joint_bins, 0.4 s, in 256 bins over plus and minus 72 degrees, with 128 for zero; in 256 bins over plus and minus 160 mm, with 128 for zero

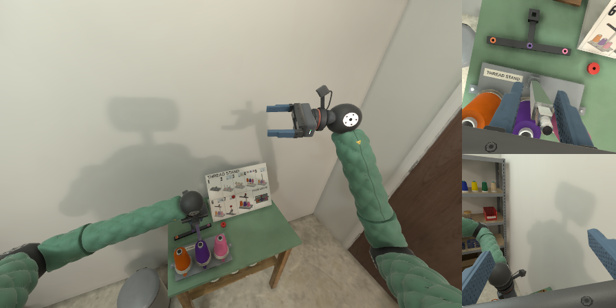R joints 37 35 -6 129 -77 65 -35, 619 -149 713, 18 98 -7, 94 -15 32, 110. L joints 45 44 -68 127 -141 98 88, 608 147 224, 30 9 -95, 29 -96 0, 38. Torso joints 866. Camera 152 -4 886, 84 -3 -54, -4 -100 0

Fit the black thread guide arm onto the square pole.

128 128 128 128 128 128 128 255 134 129 133 118 136 125 121 106 127
